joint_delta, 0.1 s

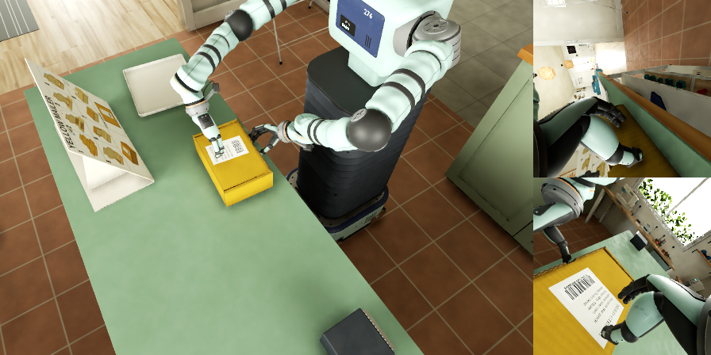R joints 69 20 -45 53 109 -83 -30, 575 -5 927, 0 0 -100, 5 100 0, 49, tips 13 9 104, 18 70 106, 4 70 105. L joints 84 39 -117 111 146 43 -138, 443 11 856, 75 -11 -66, 16 99 3, 49, tips 13 -9 104, 17 -70 105, 3 -70 105. Torso joints 286. Base. Camera 802 668 1775, -29 -48 -83, -85 53 -1

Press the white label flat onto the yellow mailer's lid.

R500500500499500500499500t500500500i500500500 L500500500500500500500499t500500500i500500500m500500500 B500500500
